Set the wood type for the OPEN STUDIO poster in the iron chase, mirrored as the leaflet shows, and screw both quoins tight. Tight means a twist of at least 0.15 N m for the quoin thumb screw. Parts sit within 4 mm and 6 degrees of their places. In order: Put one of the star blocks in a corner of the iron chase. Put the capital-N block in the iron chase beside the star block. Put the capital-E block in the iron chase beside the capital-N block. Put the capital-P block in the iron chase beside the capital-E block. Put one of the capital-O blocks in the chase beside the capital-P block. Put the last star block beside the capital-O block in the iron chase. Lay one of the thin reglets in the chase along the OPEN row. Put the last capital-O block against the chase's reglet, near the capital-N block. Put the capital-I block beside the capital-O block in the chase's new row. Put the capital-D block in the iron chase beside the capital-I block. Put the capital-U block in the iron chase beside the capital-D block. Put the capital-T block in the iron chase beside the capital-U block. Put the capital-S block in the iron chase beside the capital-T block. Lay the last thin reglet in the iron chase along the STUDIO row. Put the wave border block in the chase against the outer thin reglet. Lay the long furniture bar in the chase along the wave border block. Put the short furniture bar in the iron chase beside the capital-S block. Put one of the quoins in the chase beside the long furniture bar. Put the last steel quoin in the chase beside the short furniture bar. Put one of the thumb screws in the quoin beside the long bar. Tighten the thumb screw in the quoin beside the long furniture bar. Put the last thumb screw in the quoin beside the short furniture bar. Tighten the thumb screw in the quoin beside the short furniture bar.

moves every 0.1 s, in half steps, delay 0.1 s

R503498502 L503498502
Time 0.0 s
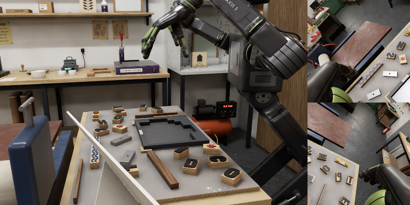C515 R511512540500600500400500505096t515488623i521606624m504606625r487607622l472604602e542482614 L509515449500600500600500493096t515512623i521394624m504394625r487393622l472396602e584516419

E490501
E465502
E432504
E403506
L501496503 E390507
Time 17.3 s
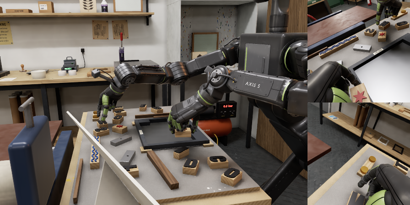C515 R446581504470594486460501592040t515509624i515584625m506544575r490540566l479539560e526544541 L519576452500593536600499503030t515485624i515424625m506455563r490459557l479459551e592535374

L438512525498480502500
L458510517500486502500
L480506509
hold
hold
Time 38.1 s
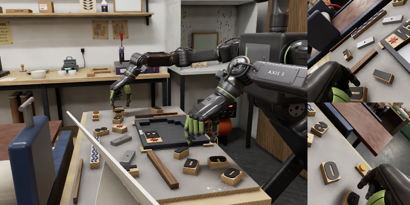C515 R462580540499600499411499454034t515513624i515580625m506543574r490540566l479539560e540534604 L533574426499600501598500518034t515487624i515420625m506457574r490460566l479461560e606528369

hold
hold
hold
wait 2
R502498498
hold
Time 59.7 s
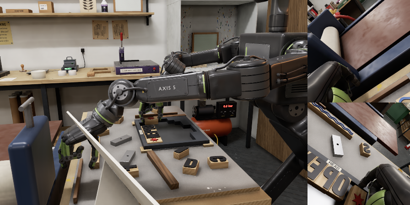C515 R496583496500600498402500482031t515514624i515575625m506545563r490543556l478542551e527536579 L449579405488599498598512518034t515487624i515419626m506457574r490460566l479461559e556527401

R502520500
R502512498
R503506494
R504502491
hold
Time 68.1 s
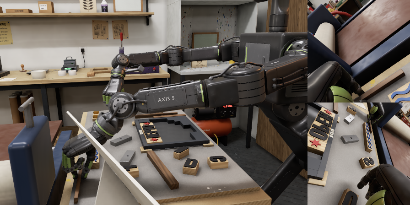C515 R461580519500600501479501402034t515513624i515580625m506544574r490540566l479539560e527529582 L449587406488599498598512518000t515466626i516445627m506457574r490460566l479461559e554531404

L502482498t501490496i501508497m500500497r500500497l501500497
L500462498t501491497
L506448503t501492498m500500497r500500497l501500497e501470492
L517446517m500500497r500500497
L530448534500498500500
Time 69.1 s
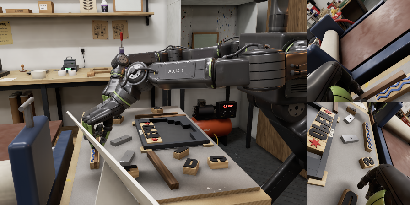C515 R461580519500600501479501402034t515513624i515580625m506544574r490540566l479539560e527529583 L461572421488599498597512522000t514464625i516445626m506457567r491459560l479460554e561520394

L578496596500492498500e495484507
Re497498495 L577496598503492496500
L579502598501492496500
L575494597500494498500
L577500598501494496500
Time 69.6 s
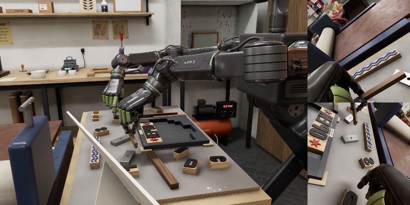C515 R461580519500600501479501402034t515513624i515580625m506544574r490540566l479539560e527528583 L482571446489599497595511530000t514464625i516445626m506457567r491459560l479460554e560516395

L577502598501492496500
L576510595501492496500
L569520588500494498500e463508558
L559524574500494498500
L545524555
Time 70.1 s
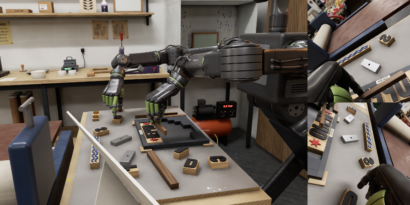C515 R461580519500600501479501402034t515513624i515580625m506544574r490540566l479539560e527529583 L502574471491600497593510536000t514464625i516445626m506457567r491459560l479460554e552518407

L532520536500498498500
L517512517500498498500
L507502503
hold
L502498498
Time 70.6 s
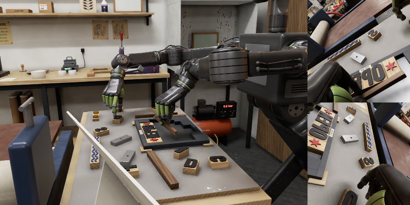C515 R461580520500600501479501402034t515513624i515580625m506544574r490540566l479539560e527529583 L509579480492600497592509538000t514464625i516445626m506457567r491459560l479460554e548521415

hold
hold
L502500498
L501500496
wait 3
R504508499500498500500t500496500i500504500 L504510499501496504500
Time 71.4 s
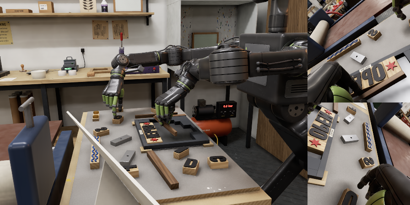C515 R461580519500600501479501402034t515513624i515580625m506544574r490540566l479539560e527529583 L509579479492600497592508538000t514464625i516445626m506457567r491459560l479460554e548521415

R504518499 L504524501501492506500
R504526499 L502530500501494504500
R504526501 L500526498
R504520499 L503520496
R502510498 L502512498
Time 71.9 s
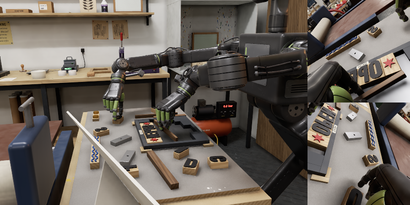C515 R461586520500600500480500402040t515510624i515584625m506544574r490540566l479539560e527532582 L509585480489599498590511542000t514464625i516445626m506457567r491459560l479460554e547525416

R502502498 L498506498
hold
L500498498
hold
hold
hold
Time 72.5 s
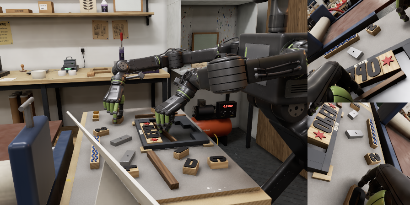C515 R461587520500600500480500402040t515510624i515584625m506544574r490540566l479539560e527533582 L508587480489599498590511542000t514464625i516445626m506457567r491459560l479460554e548526416

hold
R503496496
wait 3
R504500499t500506500i500489500 L502498498497500506500t501496499i501504499e497492507
R504502499 L504496501494500511500t501500500i500501500
R502502500i500495500 L506492503493500517500t500502500i500498500
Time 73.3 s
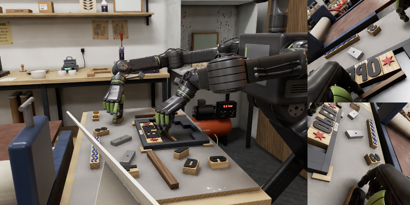C515 R461587519500600500480500402039t515510624i515584626m506544574r490540566l479539560e527533582 L508587479489599497590511542000t514464625i516445626m506457567r491459560l479460554e547526417

Rt500501500i500498500 L507488503490500522500t500504500i500496500
Rt501506500i501493499m500500499r500500499l500500499 L512488502482498539500t500509499i499489499m500500502r500500502l500500501
Rt501511499i501487498m500500497r500500497l501500497 L511490506476498551500t501510499i499487499l500501502
Rt501515498i502485497 L502496521480500541500t500506499i499491499m500500502r499500503l500502503
R504496499m500500497r500500497l501501497 L490500533489500526500t500502500m500500502e487508559
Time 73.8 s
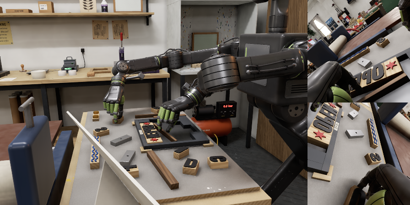C515 R461588519500600500480500402031t515514624i515576625m506544573r490540565l479539558e527533582 L509584480460590484582543538012t515473625i516435625m506457569r491459561l479460555e544527425

R502486498t501515498i502484497m500500497r500500497l501500497 L480502529m500500502r500500502l500500502
R502472498m500500497r500500497l500500498 L476500518m500500502r500500502
R503458496m500500497r500500497l500500498 L479500504500500498500i500501500m500500502r500500502l501500502
R505450495 L485498495m500500502
R517448483500508500500i501485497m500500497r500501497l500501498 L490498490m500500502r500501501
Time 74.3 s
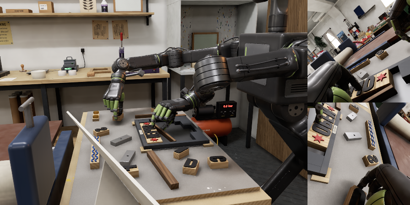C515 R461583519500600500480500402030t515515624i516575625m506544568r490540560l479539554e527531582 L503585486450584479576554536016t515475625i515431625m506457572r490459565l479461559e543528434

R527454473500516500500 L492498490m500500502r500501501
R524470480m500500497l500501498 L494498491
R512488492m500501498r499501499
L507496497
R500498498498500500500 L514492501
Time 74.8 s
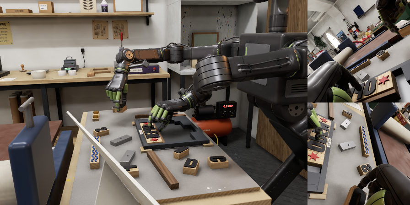C515 R465574516500600501473500404031t515515624i515575625m506544564r490541557l479541551e528526586 L501584484450584480576554536016t515475625i515432625m506457574r490460566l479461560e543528433

Rr500502499l500501499 L512482500
L507472497
R504498499 L500460480501502496500e504464470
L496454457504504491500e511454441
L492462431507508485500e527456409
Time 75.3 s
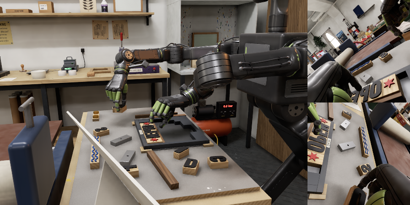C515 R465575516500600500473500404031t515515624i515575625m506545563r490543556l478542550e528527586 L502579483451585480577553535016t515475625i515432625m506457574r490460566l479461560e543524430

R506496491502504500500 L490476411508510481500e543462388
R531492467502518500500e506484511 L487488394508512477500e562464375
R558486442500532500500e507468518 L487492386509512473500e576468376
R575484424500540502500 L486492388509512473500e581474391
R580496419500544500500 L488498392509512475500e582482409
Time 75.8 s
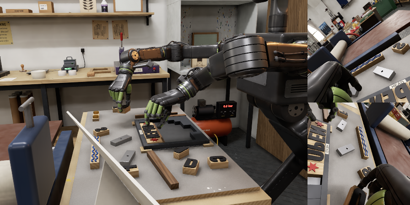C515 R471573509500600500461500408031t515515624i515575625m506545563r490543556l478542550e529523588 L499574459467594490589534531016t515475625i515432625m506457574r490460566l479461560e556513400

R581498415498548498500e487494471 L486498392509512475500e579482427
R583500414498550498500e480512454 L484498389507512475500
R584498412500550500500e476504430 L484496397506512477500
R584496410500550500500e472494407 L489496408504512478500e530492481
R586502410500552500500e474498387 L491498429503508484500e528500483
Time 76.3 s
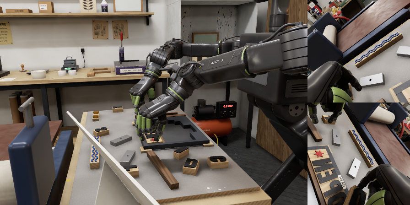C515 R491573489500600500429500429031t515515624i515575625m506545563r490543556l478542550e525520579 L496574433488599498596512523016t515475625i515432625m506457574r490460566l479461560e576509382

R588508411500552500500e482502368 L495498452502506488500
R582514420500548500500 L499498473
R570516432500542500500
R554522449500532500500
R537520464500522500500
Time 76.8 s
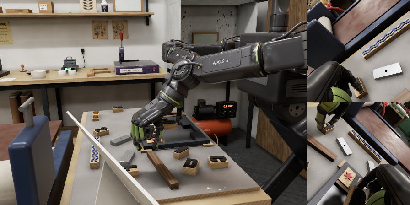C515 R514576464500600501404500471031t515515624i515575625m506545563r490543556l478542550e522522547 L494574418499600501598501518016t515475625i515432625m506457574r490460566l479461560e581508379

R522514482500512500500
hold
hold
hold
hold
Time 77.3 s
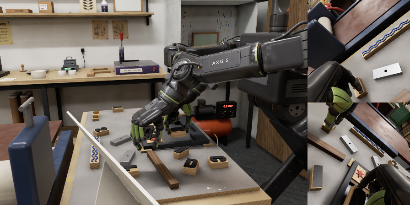C515 R519579459500600501402500481031t515515624i515575625m506545563r490543556l478542550e523524538 L494574418499600501598501518016t515475625i515432625m506457574r490460566l479461560e581508379

hold
R499498504
R499498506498502500500
R501498504 L501496504
R502498502500500500500
hold
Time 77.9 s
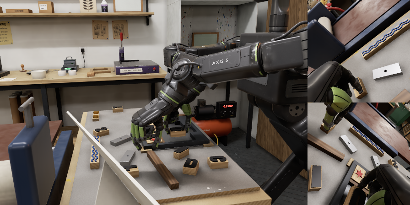C515 R519580459500600500402500482031t515515624i515575625m506545563r490543556l478542550e523525538 L494574419499600501598501518016t515475625i515432625m506457574r490460566l479461560e581508379

R502500502
R499512504498500500500
R497522504 L502498502
R497526504498500500500
R500526502e500508502
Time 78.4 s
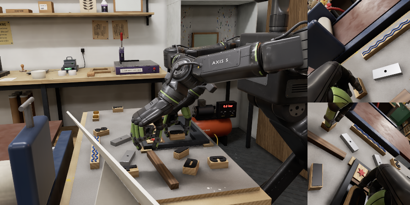C515 R519583459500600499402500482031t515515624i515575625m506545563r490543556l478542550e523526539 L494574419499600501598501518016t515475625i515432625m506457574r490460566l479461560e580508379

R500518502
R502510500
R503504494
R503500493
hold
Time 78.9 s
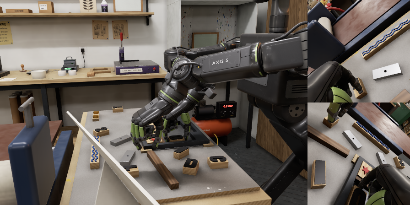C515 R518587458500600499402500482031t515515624i515575625m506545563r490543556l478542550e523528538 L494574419499600501598501518016t515475625i515432625m506457574r490460566l479461560e581508379

hold
hold
R504498503499500504500t500510499i501490499 Lt500508500i500491500
R506498501499500506500t500502500i500498500 Lt500516500i500484500
R506498501499500506500t500498500i500501500
R506496503499500508500t500496500i500503500
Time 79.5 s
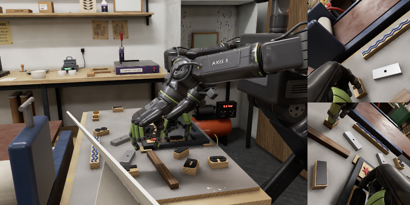C515 R519587458499600499402499482031t514515624i515576626m506545563r490543556l478542550e524528537 L494574419499600501598501518023t515479625i515426625m506457574r490460566l479461560e581509379

R506492503495500515500
R507488503496500524500
R507488503494500531500t500501500i500502500m500499504r500498504l501498502
R506488503494500533500t501502500m500498507r500499503l501498505
R494492499496500522500m500499507r500498507l500499504
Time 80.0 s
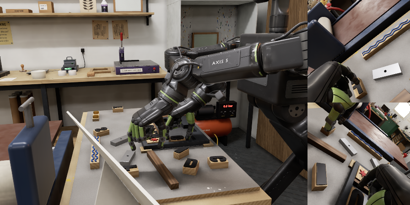C515 R519585458481598495404481482036t514511624i515579626m506545564r490543557l478541551e524528535 L494574419499600501598501518039t515491625i515416625m506457574r490460566l479461560e581508379

R482496497499500508500m500500506l500499502
R478500498r500499504l500500503
R482498499r500500502e500492498
R488498500l500500502
R496496499l500500501
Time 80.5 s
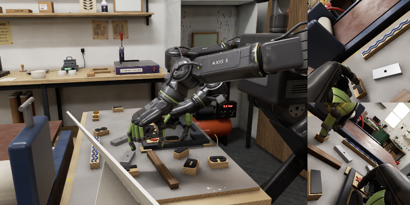C515 R515584457472596494406471482035t515513624i515580626m506543573r490541564l478539557e524527534 L494574419499600501598501518040t515491625i515416625m506457574r490460566l479461560e580508379

R506496503l501500501
R513490505
R511482504
R505472505r500500501l500500501
R500462522498506498500m500500501
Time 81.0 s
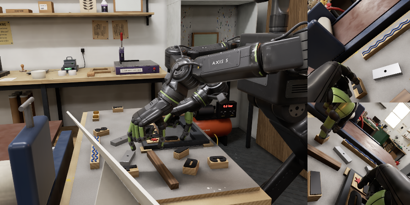C515 R516583457472596493406471482035t515513624i515580626m506544573r490541565l479539558e524526534 L494574419499600501598501518040t515491625i515416625m506457574r490460566l479461560e580508379

R496456544497514495500 L506498503
R493470572493524495500e489486551 L514500511502492500500
R489486594491530492500l500500501 L527502521504482501500
R485494611490536490500 L543506532508472501500
R486496621488540490500e496482589 L557508541510464502500e500500498
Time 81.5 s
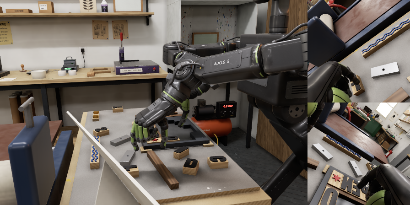C515 R514575471475597493403475499035t515513624i515580626m506543574r490541566l479539559e522523545 L497575420499600502597501524040t515491625i515416625m506457574r490460566l479461560e581509379

R485500625487540492500e502452590 L569514547511456504500e493502503
R484498627487540494500e510464598 L574516552511452506500
R486500628487542494500e516494609 L570516548509454504500
R486498628485542493500e527510615 L557508541509460504500
R485498625485540495500e538506615 L541504532507472503500
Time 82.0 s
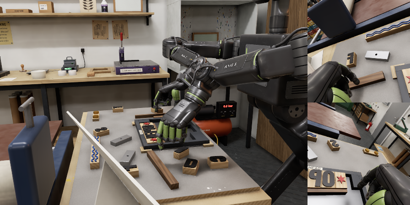C515 R511575500479597490407483533035t515513624i515580626m506543574r490541566l478539560e523518572 L512578431493599510583500556040t515491625i515416625m506457574r490460566l479461560e579511380

R485502625486540497500e547506617 L530508522504480503500
R487500626486540499500e559508609 L516500511
R489508622484540499500e570510607 L507500503
R490514610486536499500
R491518592489530502500
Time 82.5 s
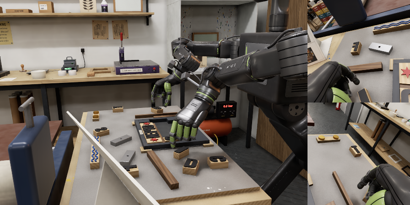C515 R506576537476596482428495569035t515513624i515580626m506543574r490541566l478539560e538520603 L520580437487598513570500571040t515491625i515416625m506457574r490460566l479461560e575512382

R493518568493524503500
R496516546496516501500
R498508522498508500500
R501500506
R502498500
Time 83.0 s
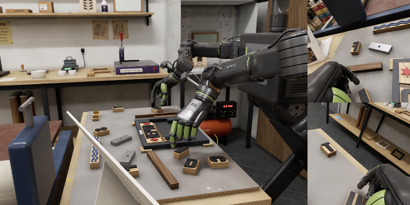C515 R504580554472594481443500582035t515513624i515580626m506543574r490541566l478539560e549523615 L520580438488598513570500571040t515491625i515416625m506457574r490460566l479461560e575512382

hold
hold
hold
R502498498
R503498496
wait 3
L502508500500498500500
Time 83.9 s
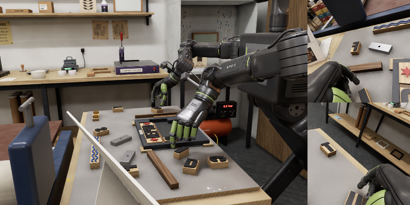C515 R504580553472594481443500582035t515513624i515580626m506543574r490541566l478539560e549523614 L520580438488598513570500571040t515491625i515416625m506457574r490460566l479461560e575512382

L500520498
L500528498500498500500
L500528498
L502520498
L502510498
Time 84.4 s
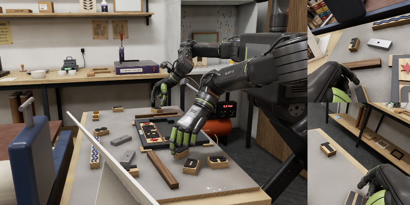C515 R504580553472594481443500582035t515513624i515580626m506543574r490541566l478539560e549523614 L520585437488598512569500572040t515491625i515416625m506457574r490460566l479461560e574515383

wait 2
L502498500
hold
Lt500493500i500506500
L502502500
L502504500i500506500
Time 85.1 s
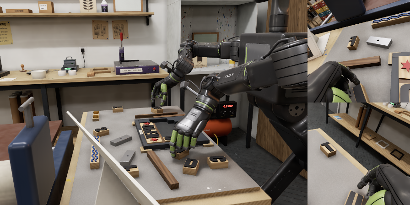C515 R504580553472594481443500582035t515513624i515580626m506543574r490541566l478539560e549523614 L520587437488598512569500572034t515487625i515419625m506457574r490460566l479461560e574516383

Lt500497500i500505500
Lt500500499i500502500
Lt501494499i501506499m500500499r500500499l500499499
Lt501488499i501512499m500500497r500500497l500500497
Lt501486498i501513498l501500497
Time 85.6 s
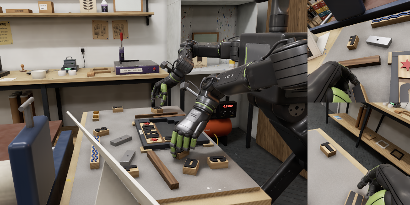C515 R504580553472594481443500582035t515513624i515580626m506543574r490541566l478539560e549523614 L520588437488598512569500572030t515485624i516423625m506457573r490460565l479461559e574516383

L502496500t501485498i501514498m500500497r500500497l501500497
L502486498t501484498i501515498m500500497r500500497l501499497
L502472498t501485498m500500497r500500497
L502460500m500500497r500500497l500500498
L501454504500502500500m500500497r500499497l500500498
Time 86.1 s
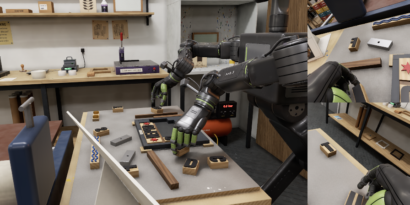C515 R504580553472594481443500582035t515513624i515580626m506543574r490541566l478539560e549523614 L520585437487598512569500572029t515484624i515423625m506457569r490460561l479460555e574515382

L498458520500512500500
L496468542500526500500m500500497r500499498l500499498e490476510
L492484568500542500500e478482518
L490498588500552500500e466494528
L489504594502556500500t500485498m500499499r499499499l500499499e464502532
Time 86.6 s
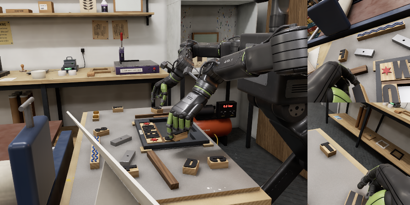C515 R504580553472594481443500582035t515513624i515580626m506543574r490541566l478539560e549523614 L519576448491599515584500554029t515484624i515423625m506457564r490459557l479460552e573510384

L490506588502554500500e469502527
L492508566502542500500
L496508546502528500500m500499499r500498499
L500504522502514502500
hold
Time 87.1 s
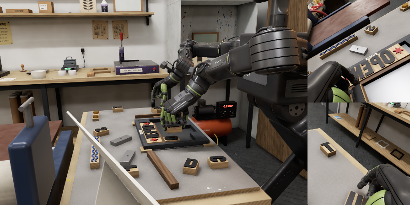C515 R504580553472594481443500582035t515513624i515580626m506543574r490541566l478539560e549523614 L516579467498598517598499519029t514484624i515423625m506455563r490457556l478459551e565511391

L502498498
L500498498500500500500
hold
L502500498
L502512498502500500500
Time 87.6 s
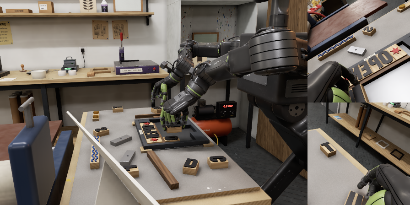C515 R504580553472594481443500582035t515513624i515580626m506543574r490541566l478539560e549523614 L516579467497598517598500518030t514484624i515423625m506455563r490457556l478459551e564511392

L504526499
L502530498
L502526498
L502520498
L502512498
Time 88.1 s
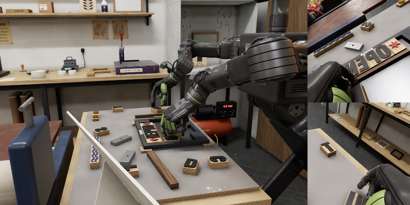C515 R504580553472594481443500582035t515513624i515580626m506543574r490541566l478539560e549523614 L516586467497598518598499518030t514484624i515423625m506455563r490457556l478459551e564515391

L503506493e502500498
L504502489e505494497
hold
hold
hold
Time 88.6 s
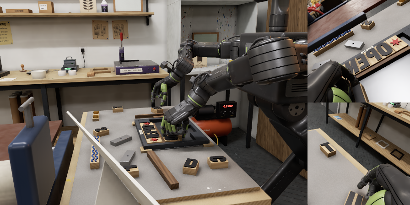C515 R504580553472594481443500582035t515513624i515580626m506543574r490541566l478539560e549523614 L517587466497598518598500517030t514484624i515423625m506455563r490457556l478459551e564516391

L503500496500498502500t501492499i501508499
L505500497499498506500t500499500i500500501
L504500499499498506500t500502500i500498500
L506498499499500508500t500504500i500497500
L506492499497500516500
L506488499496498524500t500502500
